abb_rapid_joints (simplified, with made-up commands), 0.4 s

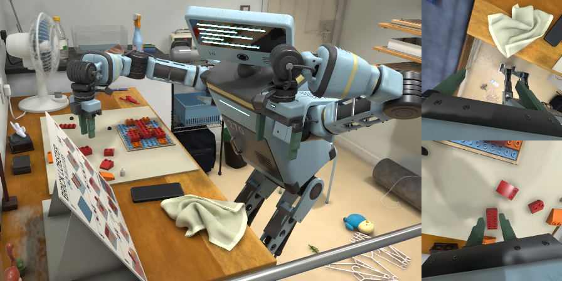R joints 133 28 -94 68 -80 97 24, 620 -210 85, 0 0 -100, -27 96 0, 33. L joints 37 121 22 116 131 -100 34, 333 384 227, 0 0 -100, 0 -100 0, 110. Torso joints 378. Base. Camera 973 1022 645, -52 -74 -42, -83 55 5
T_ROB_R: MoveAbsJ [133.0,28.2,-93.7,68.0,-79.6,97.4,24.1], v10, fine, tool0;
T_ROB_R: g_MoveTo 32.5;
T_ROB_L: MoveAbsJ [36.9,120.8,22.0,115.9,131.4,-100.2,33.9], v10, fine, tool0;
T_ROB_L: g_MoveTo 110.0;
Set_torso [377.6];
Set_base [0.0,0.0,0.0];

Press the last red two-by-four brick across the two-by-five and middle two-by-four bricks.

T_ROB_R: MoveAbsJ [130.5,23.8,-94.8,58.6,-81.1,95.2,29.5], v100, fine, tool0;
Set_base [0.0,0.1,0.0];
